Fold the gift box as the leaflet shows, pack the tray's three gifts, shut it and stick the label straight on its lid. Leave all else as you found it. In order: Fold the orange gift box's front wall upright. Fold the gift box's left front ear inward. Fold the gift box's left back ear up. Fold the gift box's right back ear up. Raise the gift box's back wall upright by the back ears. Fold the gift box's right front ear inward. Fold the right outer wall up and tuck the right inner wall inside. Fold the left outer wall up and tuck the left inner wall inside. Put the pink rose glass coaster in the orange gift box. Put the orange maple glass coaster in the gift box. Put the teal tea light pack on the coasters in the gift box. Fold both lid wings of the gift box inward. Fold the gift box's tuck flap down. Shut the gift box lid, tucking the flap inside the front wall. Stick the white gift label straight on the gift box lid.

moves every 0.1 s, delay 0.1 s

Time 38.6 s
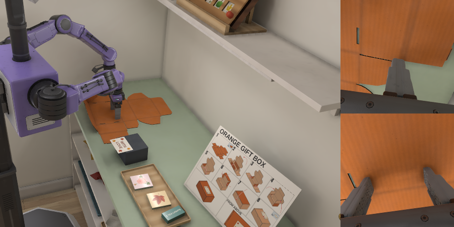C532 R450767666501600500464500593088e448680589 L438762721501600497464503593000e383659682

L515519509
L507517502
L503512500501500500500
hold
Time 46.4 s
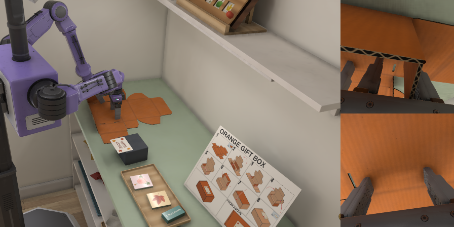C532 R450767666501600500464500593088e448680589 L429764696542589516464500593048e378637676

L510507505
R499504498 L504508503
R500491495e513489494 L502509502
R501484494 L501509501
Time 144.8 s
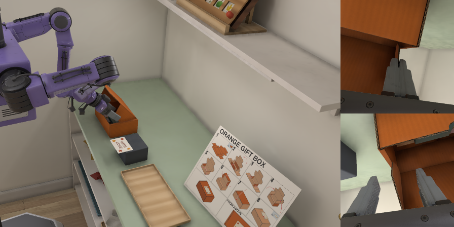C532 R456736617563570534456496590064e454642544 L433739661579538548446505584002e391635642

R496475474492488499500
R504479475490485499500
R508482476489483500500
R509482478488483500500
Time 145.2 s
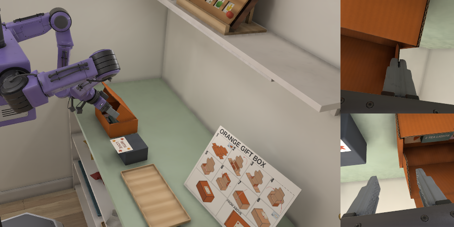C532 R456727608557573537440506580064e456632532 L433739661579538548446505584002e391635642

R509479482488483500500
R508474488488482499500e498476467
R507469494488482499500
R507465499488482499500
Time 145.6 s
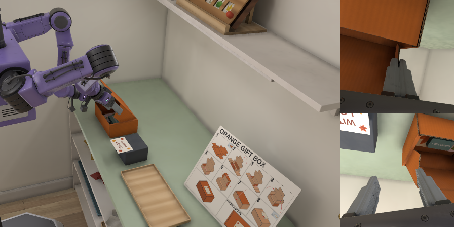C532 R459718602549579538424517562064e455623520 L433739661579538548446505584002e391635642

R506463503489483500500
R505464506489483500500
R504468510488483499500e492487492
R502476515488482499500e495494502
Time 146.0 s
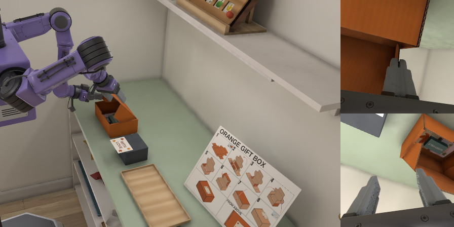C532 R461705604540584535412525541064e451614514 L433739661579538548446505584002e391635642

R499486523488482499500e498500515
R497494530488482499500e499505527
R494501536488482499500
R493503538489482500500
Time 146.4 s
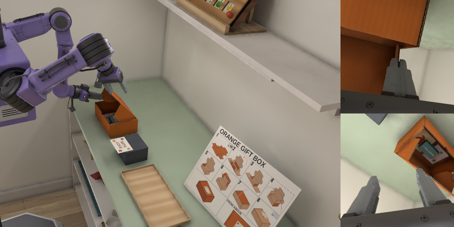C532 R460701614533590530406530515064e451616522 L432739661579538548446505584002e391635642

R493504539489482500500
R494504538489482499500
R494504538489482499500e495521540
R493504538489482499500e492523540
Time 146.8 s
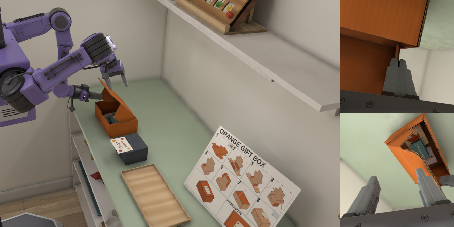C532 R458703629527594523405530489064e450622538 L432739661579538548446505584002e391635642

R493504538489482499500e489525541
R493504538489482499500e484526542
R493504538489483499500e479528543
R490508530491485499500
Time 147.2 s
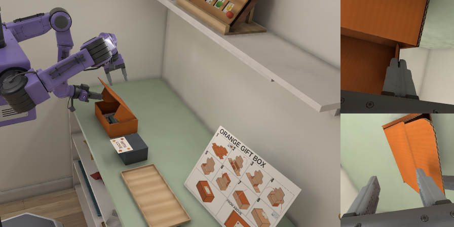C532 R456705643522597514411526463064e445632554 L432739661579538548446505584002e391635642

R482516512495491499500
R478522496
R481521489
R487517491
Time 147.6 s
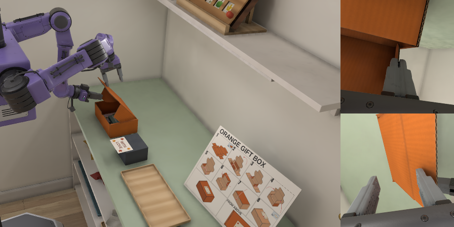C532 R449711645522597511414525455063e442635558 L432739661579538548446505584002e391635642

R491517493
R492520494
R491522494e503509501 L501499500
R492523494
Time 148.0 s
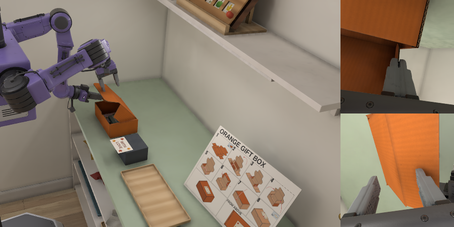C532 R446717644522597512414525455063e442636558 L432739661580537548446505584002e391635641

R494523495
R498522497
R501519500
R503515501
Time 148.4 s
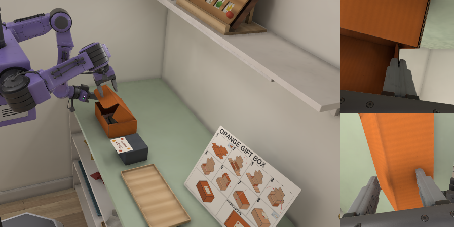C532 R445724643522597511414524455063e442639559 L433739660579537548447505584002e391635642

R503510501
R502505500
R499499499
R498493498
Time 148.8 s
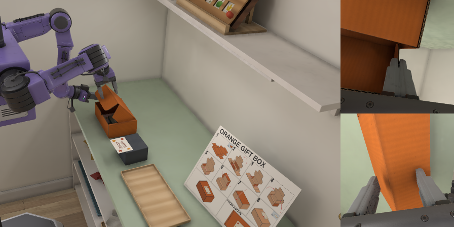C532 R445725643521597511414524455063e442640560 L433739661580538548447505585002e391635642

R498488498
R500488499
hold
hold
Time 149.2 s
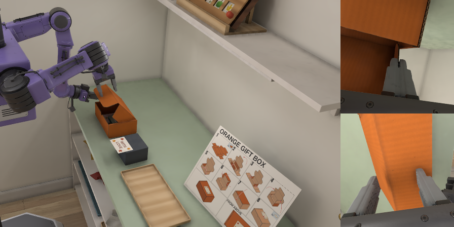C532 R444721642521597511414524455064e442637559 L433739661579538548446505584002e391634642

hold
R501500500
hold
L500500500500500499512
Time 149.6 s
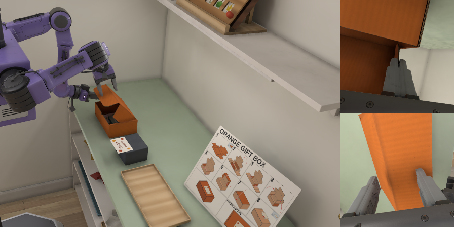C532 R445721643521597511414524455064e442637559 L433739661579538548446505584002e391634642

hold
hold
hold
L495498500
L483493501499502501500
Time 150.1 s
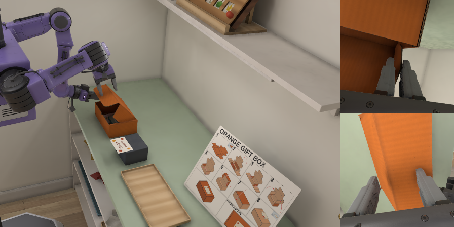C532 R445721643521597511414524455064e442637559 L433739661579538548446506584014e391635642

L473490508498504503500
L473492522495507506500
L484498532493509508500
L503505531491511510500
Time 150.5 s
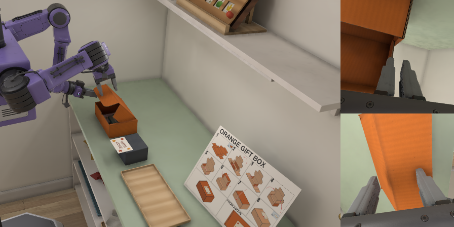C532 R445721642521597511414524455064e442637559 L424736666580543541452507587014e386628647

L519509523491513510500
L526510514490514509500
L524508508489514507500
L518506503488514505500
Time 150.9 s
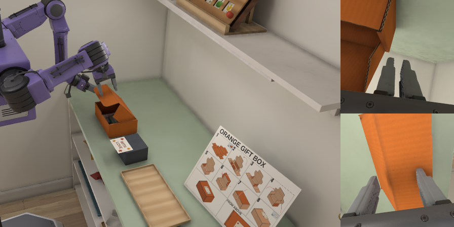C532 R445721642521597511414524455064e442637559 L431739674579557522466512593014e379625655

L513505499487514503500
L511505495487514502500
L511507494488513501500
L511510493491510501500
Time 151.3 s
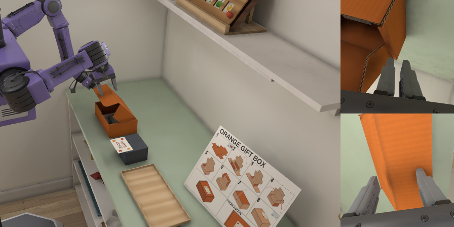C532 R445721642522597511414524455064e442637559 L436741673579562498482526595014e372627665

L509514494494507501500
L506515495
L502514498
L501508499
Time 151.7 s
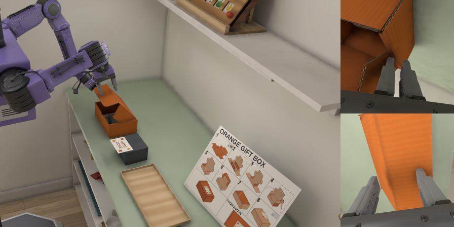C532 R445721642521597511414524455064e442637559 L439746671577562487489533594014e372633667

hold
L500506499500500501500
hold
hold
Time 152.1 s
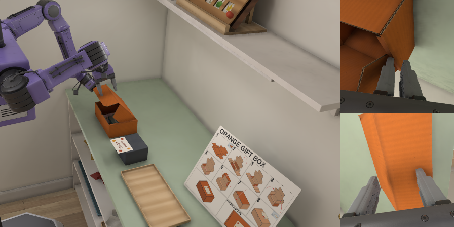C532 R444721642522597511414524455064e442637559 L439746671578561487489534594014e372633668

R499512500
R498524499e501513503
R499531499e501518505
R504529502500501500500
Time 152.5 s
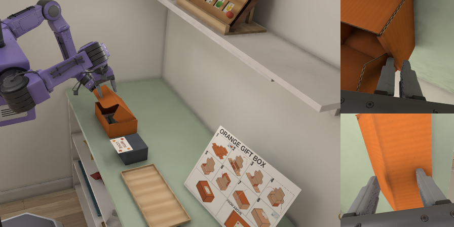C532 R443726642521597511414524455064e442641560 L439746671578561487489534594014e372633668

R509524505 L500506500
R512521506499500501500
R512519507497500505500
R512517506495500509500
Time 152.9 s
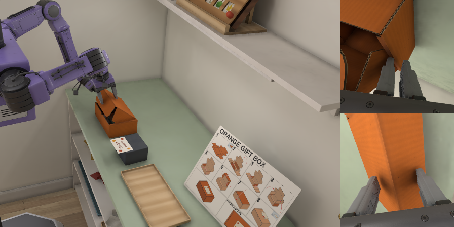C532 R446734643520597510414522455064e442647562 L439746671578561487489534594014e372633668

R508516504
R503515502500500501500
R500515500503500494500
R499515500505500491500
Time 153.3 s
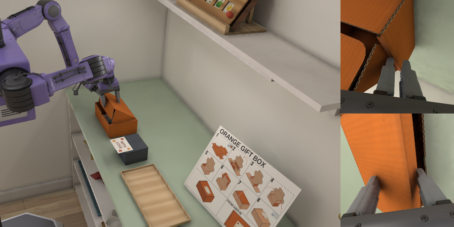C532 R448739644514599508412516455065e441652563 L439746671578561487489534593014e372634668

R499515500505500490500e498496501
R499513500505499491500
R500509500503499494500
hold
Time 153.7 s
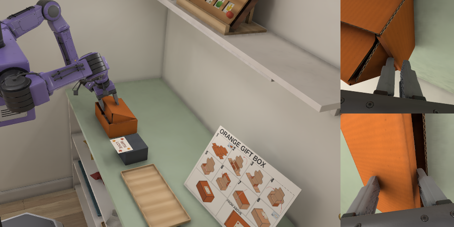C532 R447743643527595514415531456065e440649564 L439746671578561487489534594014e372633668

hold
hold
R499503499497500505503
R496503498495500509500
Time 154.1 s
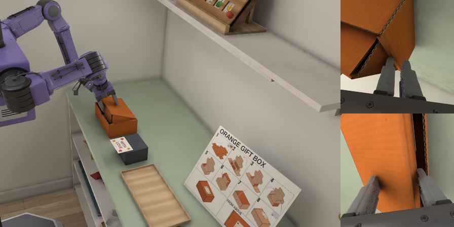C532 R447744643528595515416532456065e440650564 L439746671578561487489534593014e372633668

R496505498492500513500
R496507498491500516500
R497509498490500519500
R498510499489500520500
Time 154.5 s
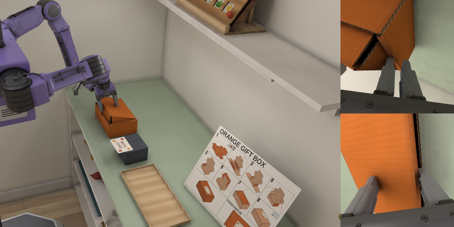C532 R445745642513599506412514455069e441655564 L439746671578561487489534593014e372633668

R499510500488500520500
R500511500489499519500
R500510500493500514500
R499509500496500508500
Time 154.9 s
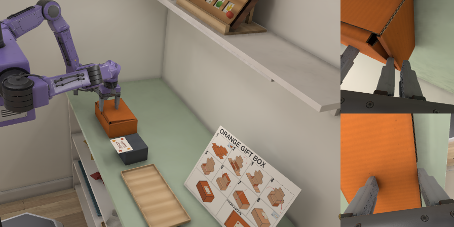C532 R445747642490599494412489454067e434666568 L439746671578561487489534594014e372633668

hold
R499504500 L500504500
R499496500 L501496499
R499487500 L501487499
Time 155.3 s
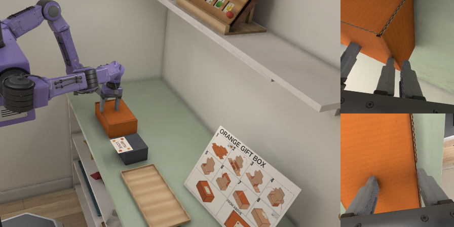C532 R445747642487599493412485455067e433667569 L439746671578561487489534594014e372633668

R499486500 L502485499
hold
hold
hold
